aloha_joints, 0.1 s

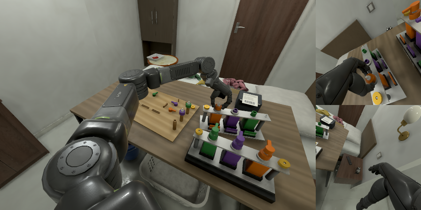R joints 15 119 15 121 108 -67 38, 365 -335 1190, 0 0 -100, 100 0 0, 96, tips 15 -12 123, 21 106 124, 4 106 125, -13 107 122, -28 104 102. L joints 87 53 -80 71 104 -62 -33, 589 312 982, 0 0 -100, -68 73 0, 26, tips 15 -27 124, 23 -68 126, 6 -67 126, -10 -40 58, -21 -40 53. Torso joints 293. Base. Head 54 37. Camera 62 70 1396, 44 65 -62, 81 -59 -3
[1.515, 0.919, -1.391, 1.242, 1.814, -1.090, -0.574, 0.27, 0.015, -0.027, 0.124, 0.023, -0.068, 0.126, 0.006, -0.067, 0.126, -0.010, -0.040, 0.058, -0.021, -0.040, 0.053, 0.253, 2.075, 0.270, 2.117, 1.878, -1.168, 0.662, 1.00, 0.015, -0.012, 0.123, 0.021, 0.106, 0.124, 0.004, 0.106, 0.125, -0.013, 0.107, 0.122, -0.028, 0.104, 0.102, 0.293, 0.000, 0.000, 0.000, 0.942, 0.647]

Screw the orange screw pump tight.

[1.497, 0.802, -1.317, 0.989, 1.960, -1.331, -1.053, 0.12, 0.014, -0.031, 0.123, 0.024, -0.063, 0.125, 0.006, -0.063, 0.124, -0.010, -0.040, 0.058, -0.021, -0.041, 0.053, 0.254, 2.076, 0.270, 2.118, 1.878, -1.169, 0.662, 1.00, 0.015, -0.012, 0.123, 0.021, 0.106, 0.124, 0.004, 0.106, 0.125, -0.013, 0.107, 0.122, -0.028, 0.104, 0.102, 0.293, 0.000, 0.000, 0.000, 0.942, 0.647]
